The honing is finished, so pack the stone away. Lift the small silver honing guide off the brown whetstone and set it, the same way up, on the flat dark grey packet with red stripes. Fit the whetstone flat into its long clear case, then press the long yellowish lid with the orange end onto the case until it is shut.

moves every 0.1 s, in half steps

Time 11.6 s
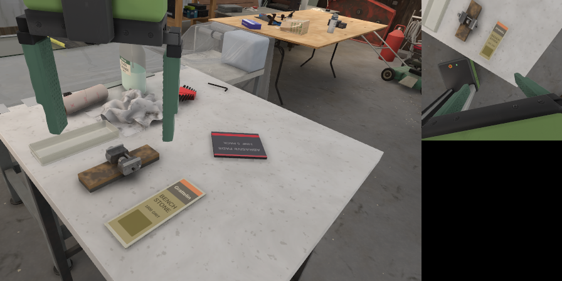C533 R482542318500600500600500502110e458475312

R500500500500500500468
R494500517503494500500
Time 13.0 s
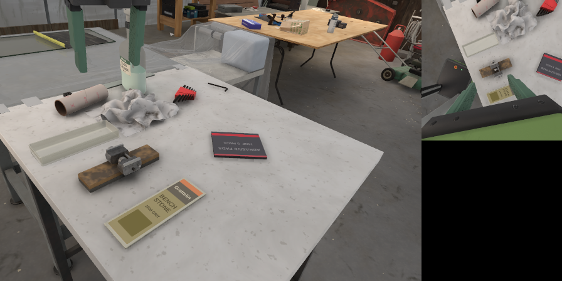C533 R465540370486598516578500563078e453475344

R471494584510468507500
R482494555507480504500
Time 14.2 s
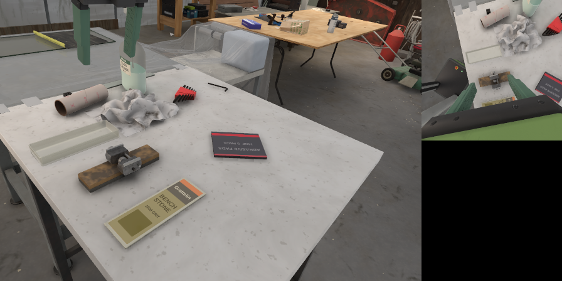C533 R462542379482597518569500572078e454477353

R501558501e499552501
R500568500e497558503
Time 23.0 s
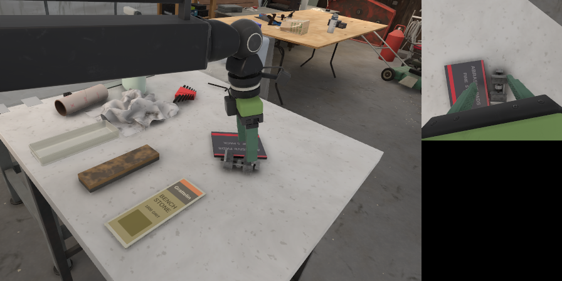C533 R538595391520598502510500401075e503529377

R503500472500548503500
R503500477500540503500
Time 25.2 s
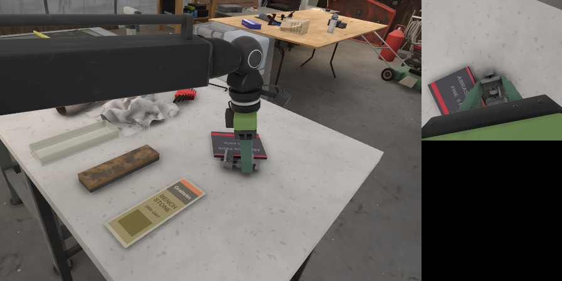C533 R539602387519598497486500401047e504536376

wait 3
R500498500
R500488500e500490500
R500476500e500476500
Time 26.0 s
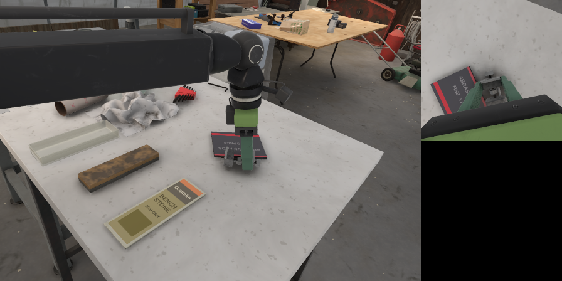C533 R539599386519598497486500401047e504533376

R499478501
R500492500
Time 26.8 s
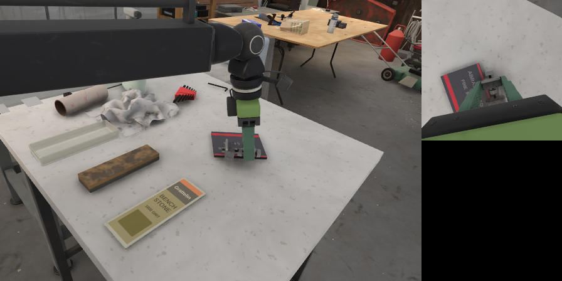C533 R539597392519598499497500400047e505531379

R502500569500460500500
R502500572500458500500
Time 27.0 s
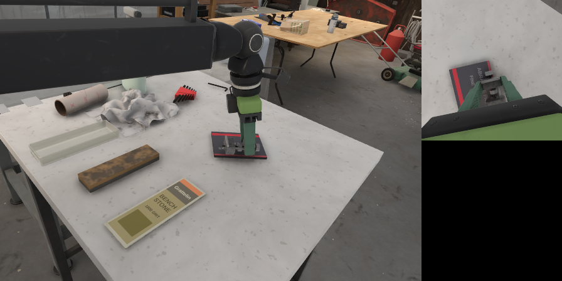C533 R539597398519598501509500400047e505531383

R502500572500456500500
R502498569500458500500
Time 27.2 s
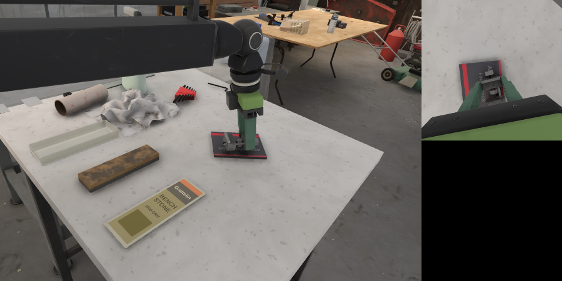C533 R540597404519598504522500402047e506531387

R499498558500464500500
R497498542503474500500
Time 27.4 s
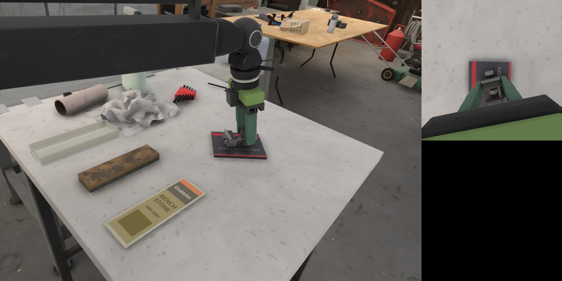C533 R539597409518598505532499405047e506531391

R499500524503484500500
R499500510
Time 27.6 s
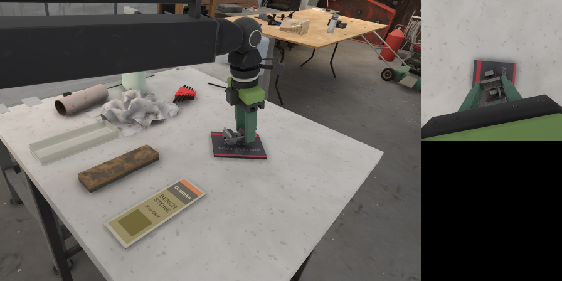C533 R539597411518598507536500407047e507531392

R500500503500498500500
hold
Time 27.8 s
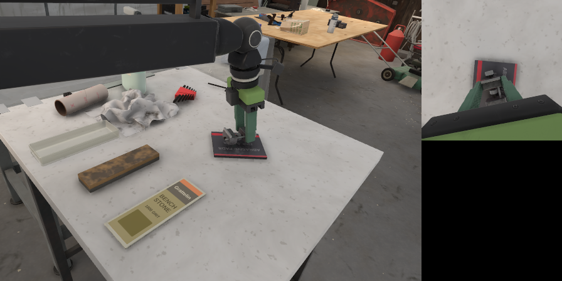C533 R539597412518598507537500407047e507531392

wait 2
R500506500e499508501
R500516500e499518501
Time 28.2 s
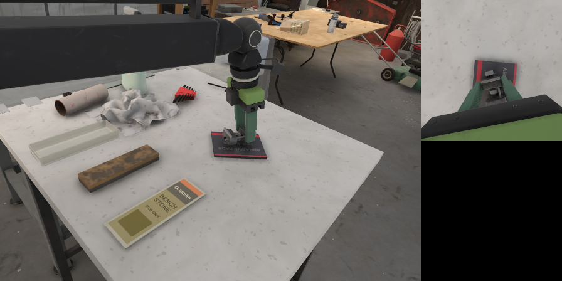C533 R539597411518598507536500407047e507531393

R500524500e499526501
R500520500e500522500
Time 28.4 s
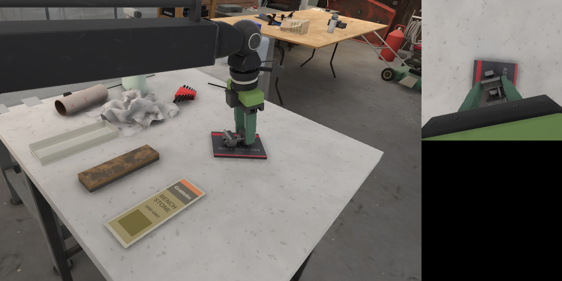C533 R539599411518598507536500407047e507533393

hold
hold
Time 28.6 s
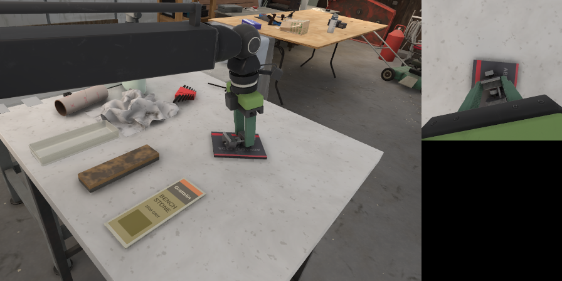C533 R539600412518598507536500407047e507534393

hold
R500500500500500500527
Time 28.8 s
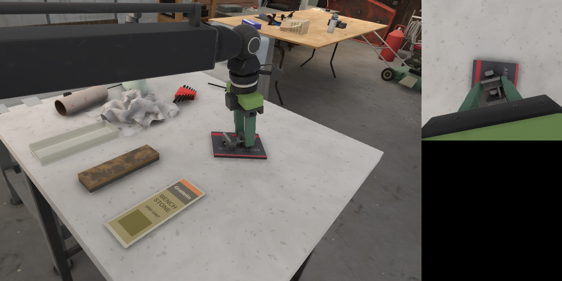C533 R539600412518598507536500407047e507534393

hold
hold
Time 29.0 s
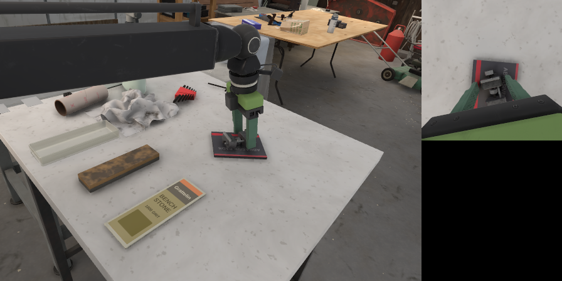C533 R539600411518598507536500407073e507534393

hold
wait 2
R500498500
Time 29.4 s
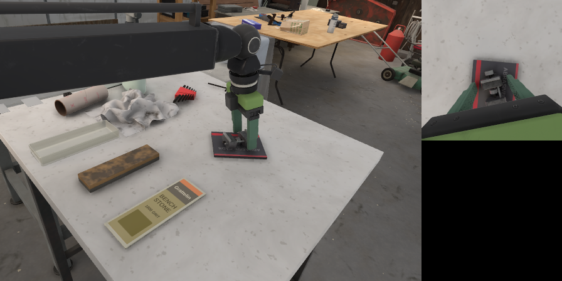C533 R539600411518598507536500407074e507534393

R500486500e499486501
R500470500e499470501
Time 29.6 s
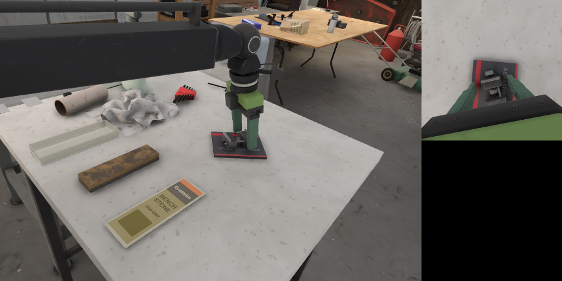C533 R539599411518598507536500407074e507534393

R500456500e499456501
R500456500e499456501
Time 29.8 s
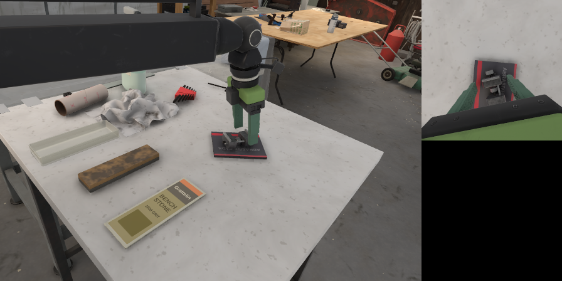C533 R539595411518598507536500407074e507531393

R500468500e500468500
hold
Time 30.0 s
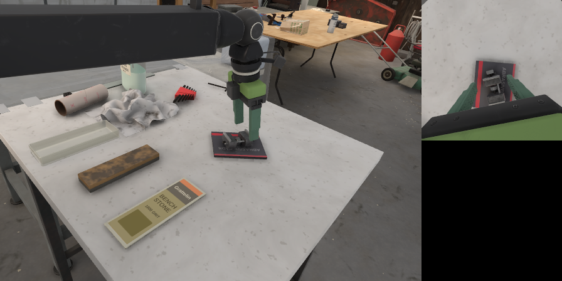C533 R539593411518598507536500407074e507527393

hold
hold
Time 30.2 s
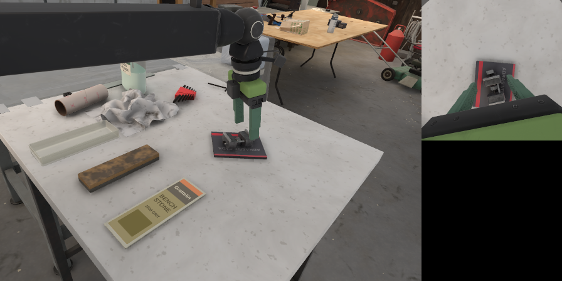C533 R539592411518598507536500407074e507527393

R470502487499496501500
R440502472499490504500
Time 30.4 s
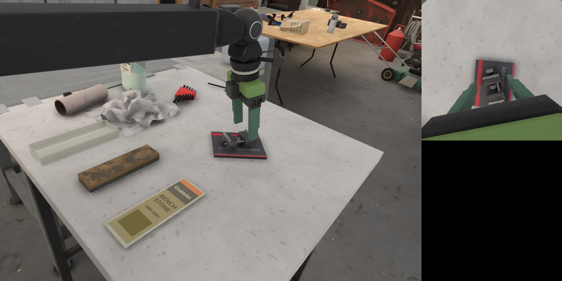C533 R537593411517598507537500407074e506527392

R406502458497484506500
R389502450496482507500
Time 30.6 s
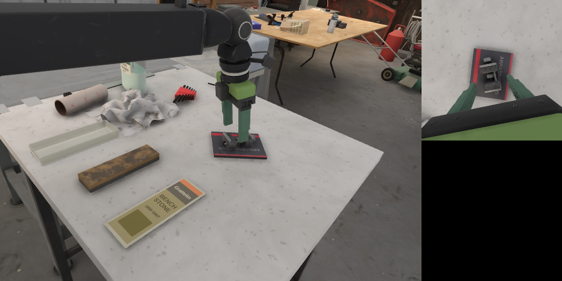C533 R529593407516599507542500409074e500527389

R380504445494480509500
R377504443496480510500
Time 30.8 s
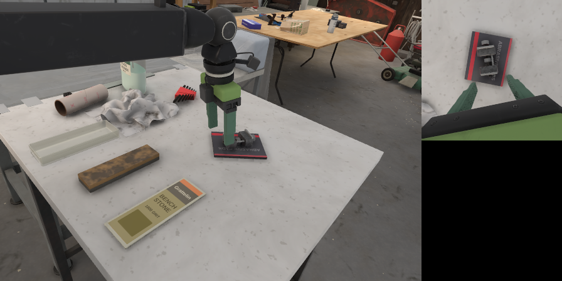C533 R519593402513599507547500412074e492527385

R375504441496480510500
R375502441494480509500
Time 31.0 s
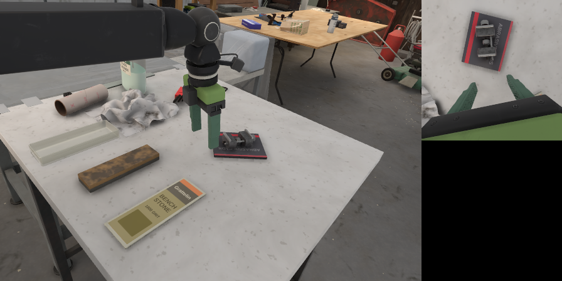C533 R509593397510599506552500415074e484527380

R374502443494478509500
R375502444494478509500
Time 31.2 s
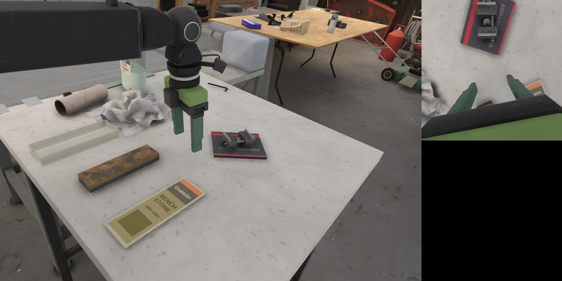C533 R498593392508600506557500418074e475527375

R375502441493478510500
R375502441493480510500
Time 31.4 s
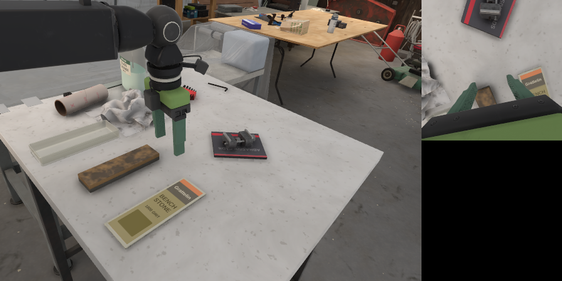C533 R488593387506600504562500422074e466527371

R375502441492480509500
R378502444493480507500
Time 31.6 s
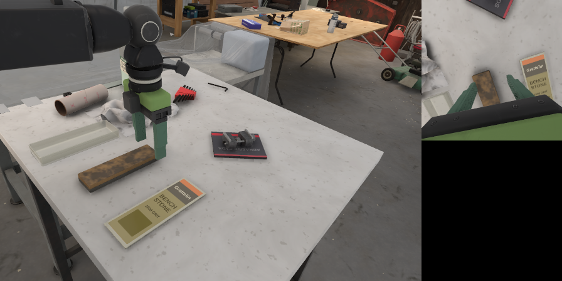C533 R478594382503600503567500426074e458527367

R398502452493482507500
R423500464496486507500
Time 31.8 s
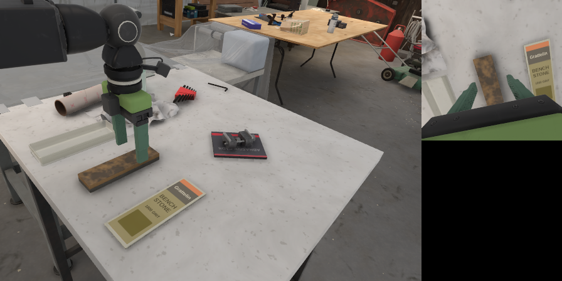C533 R469594378502600501571499429074e449527363

R456500479
R479500490
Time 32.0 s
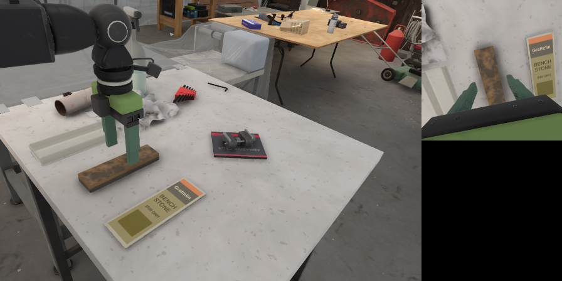C533 R465594377501600501572500431074e446527361

hold
hold
hold
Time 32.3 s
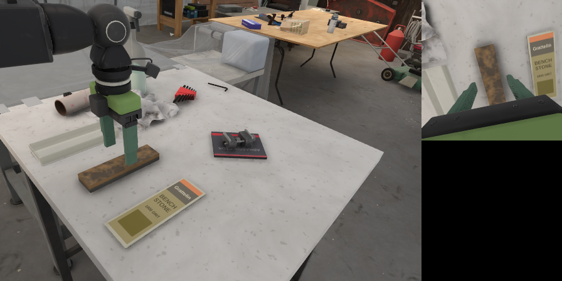C533 R465594376500600500572500431074e445527361

R500502500
R500510500e499512501
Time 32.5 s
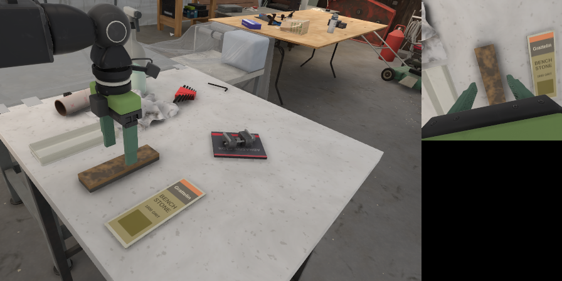C533 R465594376500600500572500431074e445527361

R500526500e499526501
R500540500e499540501
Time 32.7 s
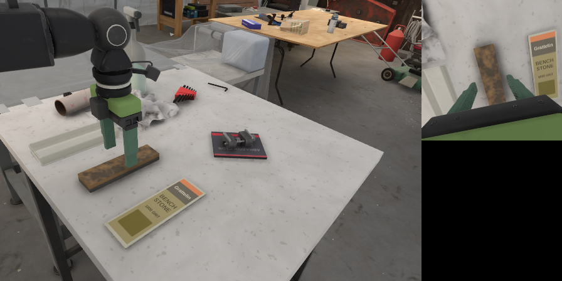C533 R465596376500600500572500431074e445528361

R500544500e499544501
R500534500e499534501
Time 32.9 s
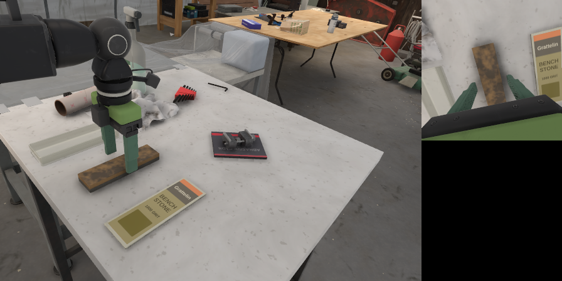C533 R465600376500600500572500431074e445532361

hold
hold
